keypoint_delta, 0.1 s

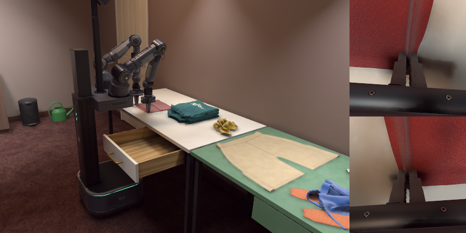R -202 695 2086, 0 100 -1, 85 0 53, 4. L -324 695 2285, -1 100 1, -85 -1 -53, 4. Base. Camera 1491, 1 33 94, 100 -2 0

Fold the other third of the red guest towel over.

R501498500505500503497500499 L500499500505501503497500498
